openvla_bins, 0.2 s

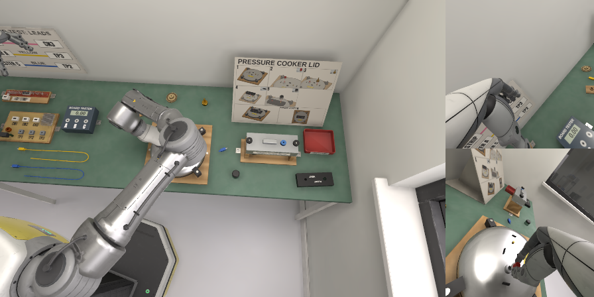R -238 -15 1075, 1 38 93, 95 29 -13, 2, tips 16 37 134, 18 61 135, 7 49 68, -11 47 60. L -720 -310 912, 1 38 93, -33 88 -35, 104, tips 9 10 133, 25 -112 135, 7 -113 135, -11 -113 131. Base. Camera 1084, -1 -37 -93

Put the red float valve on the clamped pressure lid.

128 128 128 128 128 128 0 128 128 128 128 128 128 128 128 128 128 128 128 128 128 128 128 128 128 255 128 128 128 128 128 128 128 128 128 128 128 128 128 128 128
